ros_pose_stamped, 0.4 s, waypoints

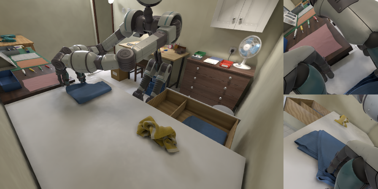R 646 -287 195, -1 14 -99, 0 99 14, 41, tips 21 27 153, 30 88 155, 6 88 154. L 775 -287 195, 1 8 -100, 0 100 8, 41, tips 21 -28 153, 30 -89 155, 6 -89 154. Base. Camera 1079 752 736, -65 -52 -55, -65 76 5
right_pose: {position: {x: 0.6458, y: -0.2868, z: 0.1949}, orientation: {x: -0.002, y: -0.998, z: -0.068, w: 0.004}}
right_gripper: {position: 0.0405}
right_thumb: {thumb_x: 0.0212, thumb_y: 0.0273, thumb_z: 0.1532}
right_index: {index_x: 0.0295, index_y: 0.0882, index_z: 0.1548}
right_middle: {middle_x: 0.0056, middle_y: 0.0884, middle_z: 0.1544}
left_pose: {position: {x: 0.7748, y: -0.2875, z: 0.1948}, orientation: {x: -0.002, y: 0.999, z: 0.039, w: 0.005}}
left_gripper: {position: 0.0405}
left_thumb: {thumb_x: 0.0212, thumb_y: -0.0277, thumb_z: 0.1533}
left_index: {index_x: 0.0297, index_y: -0.0885, index_z: 0.1546}
left_middle: {middle_x: 0.0059, middle_y: -0.0888, middle_z: 0.1540}
base: {forward: 0.0000, left: 0.0000, turn_left: 0.000}

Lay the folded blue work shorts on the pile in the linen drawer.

right_pose: {position: {x: 0.6436, y: -0.3291, z: 0.1923}, orientation: {x: -0.003, y: -1.000, z: 0.013, w: 0.006}}
right_gripper: {position: 0.0406}
right_index: {index_x: 0.0296, index_y: 0.0889, index_z: 0.1542}
right_middle: {middle_x: 0.0055, middle_y: 0.0888, middle_z: 0.1545}
left_pose: {position: {x: 0.7715, y: -0.3293, z: 0.1940}, orientation: {x: -0.002, y: 1.000, z: 0.001, w: 0.004}}
left_gripper: {position: 0.0407}
left_thumb: {thumb_x: 0.0211, thumb_y: -0.0278, thumb_z: 0.1533}
left_middle: {middle_x: 0.0059, middle_y: -0.0889, middle_z: 0.1540}
base: {forward: -0.0001, left: 0.0000, turn_left: 0.000}
